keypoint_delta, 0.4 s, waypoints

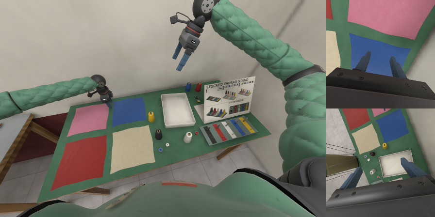R 66 259 497, -39 92 -9, -9 6 99, 110. L -403 632 564, 0 100 0, -25 0 97, 55. Base. Head -8 50. Camera 745, 0 77 64, 100 0 0

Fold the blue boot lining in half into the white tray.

R353545458613528524573513518 L500500500500501499500501499 B500500500
